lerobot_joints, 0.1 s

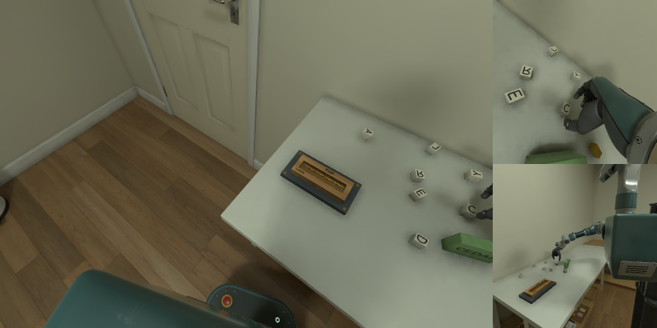R joints 103 88 -121 104 56 -47 53, 492 -461 66, -1 0 -100, 94 -35 -1, 32, tips 15 15 124, 15 79 125, 6 43 74, -10 40 66, -22 39 60. Torso joints 662. Base. Head 18 57. Camera 119 15 571, 52 17 -84, 30 -95 0
{"j1.pos": 103.3, "j2.pos": 87.7, "j3.pos": -120.8, "j4.pos": 104.4, "j5.pos": 55.9, "j6.pos": -47.2, "j7.pos": 53.4, "grip.pos": 33, "thumb_x.pos": 14.7, "thumb_y.pos": 14.7, "thumb_z.pos": 124.4, "index_x.pos": 15.1, "index_y.pos": 79.0, "index_z.pos": 125.2, "middle_x.pos": 6.2, "middle_y.pos": 43.5, "middle_z.pos": 74.1, "ring_x.pos": -10.0, "ring_y.pos": 40.2, "ring_z.pos": 66.1, "little_x.pos": -21.7, "little_y.pos": 39.1, "little_z.pos": 59.7, "t1.pos": 662.4, "forward.pos": 0.0, "left.pos": 0.0, "turn_left.pos": 0.0, "pan.pos": 17.6, "tilt.pos": 56.9}

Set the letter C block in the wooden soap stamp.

{"j1.pos": 101.2, "j2.pos": 86.9, "j3.pos": -121.7, "j4.pos": 102.5, "j5.pos": 54.4, "j6.pos": -44.2, "j7.pos": 55.0, "grip.pos": 33, "thumb_x.pos": 14.7, "thumb_y.pos": 14.6, "thumb_z.pos": 124.4, "index_x.pos": 15.0, "index_y.pos": 79.7, "index_z.pos": 125.1, "middle_x.pos": 6.2, "middle_y.pos": 43.5, "middle_z.pos": 74.0, "ring_x.pos": -10.1, "ring_y.pos": 40.3, "ring_z.pos": 65.3, "little_x.pos": -21.5, "little_y.pos": 39.1, "little_z.pos": 59.7, "t1.pos": 662.5, "forward.pos": 0.1, "left.pos": -0.1, "turn_left.pos": 0.0, "pan.pos": 17.6, "tilt.pos": 56.9}
